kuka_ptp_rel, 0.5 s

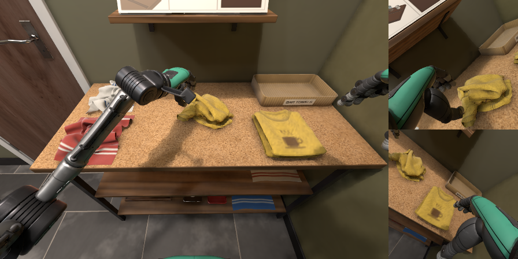R joints 19 58 30 139 69 -109 30, 379 -328 1042, 0 0 -100, 100 0 0, 96, tips 15 -12 123, 21 106 124, 4 106 125, -13 107 122, -28 104 102. L joints 46 23 -36 112 23 -65 25, 590 21 948, 37 -22 -90, -83 36 -43, 48, tips 15 -16 124, 21 -78 125, 4 -80 125, -12 -80 122, -28 -82 109. Torso joints 209. Base. Head 0 38. Camera 158 0 1256, 68 0 -74, 0 -100 0

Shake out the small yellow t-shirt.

L: PTP_REL {A1 -4.98, A2 3.40, A3 -2.85, A4 -6.23, A5 6.00, A6 25.33, A7 -11.81}
L: GRIP(49.9)
L: SET_thumb({thumb_x 0.0, thumb_y 11.4, thumb_z 1.0})
L: SET_index({index_x 0.0, index_y -3.8, index_z -0.2})
L: SET_middle({middle_x 0.0, middle_y 1.2, middle_z 0.0})
